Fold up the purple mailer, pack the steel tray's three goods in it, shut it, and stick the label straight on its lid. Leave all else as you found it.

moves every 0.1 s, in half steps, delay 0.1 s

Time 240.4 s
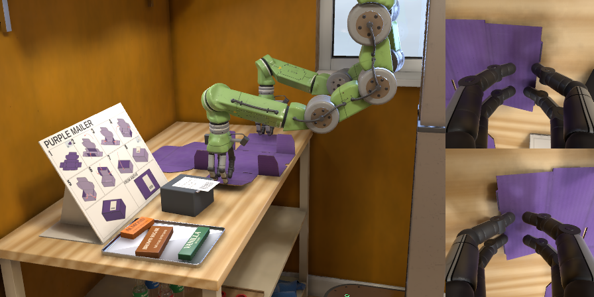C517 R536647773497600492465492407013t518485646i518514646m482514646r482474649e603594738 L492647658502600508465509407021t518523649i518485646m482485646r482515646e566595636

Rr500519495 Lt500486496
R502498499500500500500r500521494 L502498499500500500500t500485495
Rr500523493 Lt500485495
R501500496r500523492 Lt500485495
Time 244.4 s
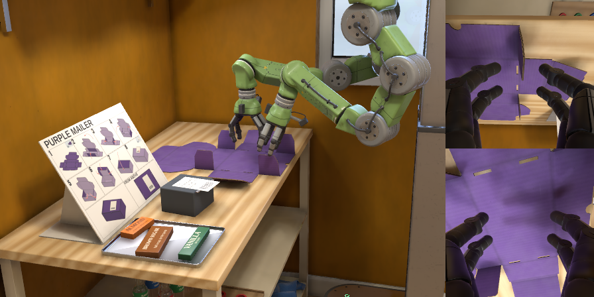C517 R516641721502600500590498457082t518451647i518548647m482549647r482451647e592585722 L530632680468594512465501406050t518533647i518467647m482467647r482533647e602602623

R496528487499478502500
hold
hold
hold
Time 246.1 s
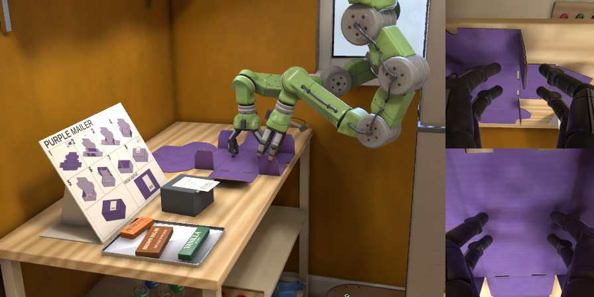C517 R516652721501600500594499466082t518451647i518548647m482549647r482451647e592590723 L530638680468594512465501406050t518533647i518467647m482467647r482533647e603604622

R501520504502500501500 L502522501
R504522505 L502516501
L501510502
hold
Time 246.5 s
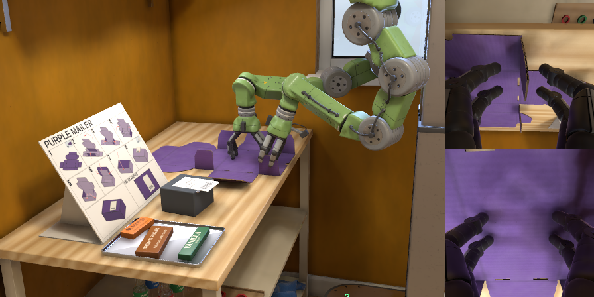C517 R515653721500600500594500466084t518451647i518551646m482551646r482452646e592590723 L531642680468594513465501406050t518533647i518467647m482467647r482533647e603605621

Rm500497501
Ri500497501r500498501
R507522502m500496501r500497501
Ri500496501
Rm500495501 L499500502
Ri500496501r500496501 L497500503
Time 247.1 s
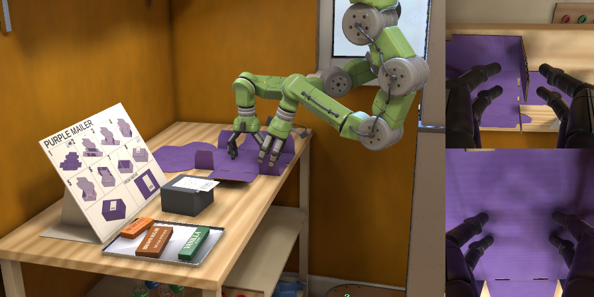C517 R515653721500600500594500466083t518451647i518550646m482551646r482452646e592590723 L531642681468594513465501406050t518533647i518467647m482467647r482533647e603605621

hold
Ri500496501m500495501
hold
Ri500496501m500495501
Rm500494501r500496501 Lt500486501i500508501
Ri500495501 Li500514497
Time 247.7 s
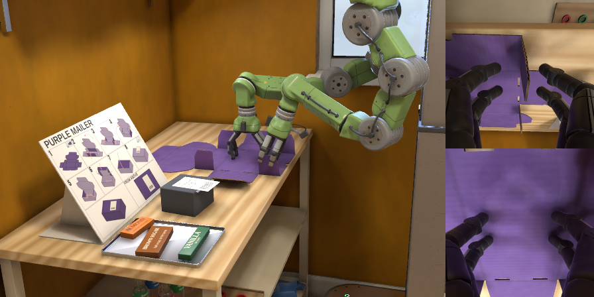C517 R515653721500600500594500466083t518451647i518550646m482550646r482452647e592590723 L530642681468594513465501406049t518532647i518467647m482467647r482533647e603605621

Lt500486500i500514497
Lt500484498i500514496
Rr500496500 Lt500485497i500513495
Li500513495
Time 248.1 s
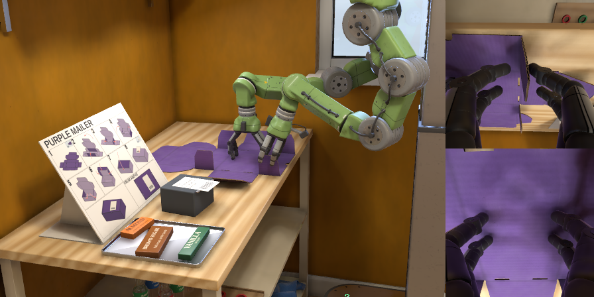C517 R515653721500600500594500466082t518451647i518549646m482550647r482451647e592590723 L530642681468594513465501406011t518511647i518484643m482467647r482533647e603605621

Rm500494500 Li500513494
Lt500497499i500512494
Lt500495498i500512493
Lt500492497i500512493
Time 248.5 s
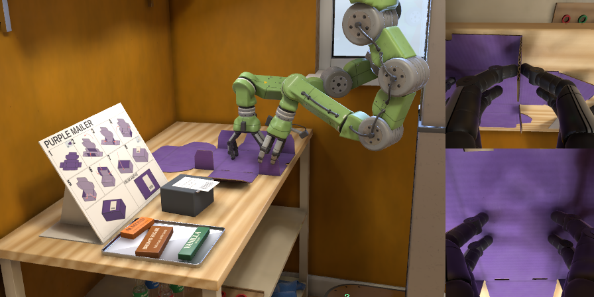C517 R515653721500600500594500466082t518451647i518549646m482549646r482451646e592590723 L530642681468594513465501406000t518507646i518492640m482467647r482533647e603605621

Rm500495501 Lt500490496i500512493
Lt500489496
Rr500496501 Lt500488496
L493498504496498493500
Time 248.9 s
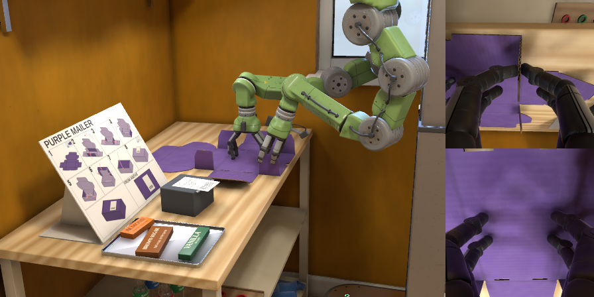C517 R515653721500600500594500466082t518451647i518549646m482548646r482451646e592590723 L530642681468594513465501406000t518506646i518492640m482467647r482533647e603605621

L482494509490500480500
Rm500496501 L466490513486500462500
Rr500496500 L451490520482500449500
Ri500496501 L440494525481500447500
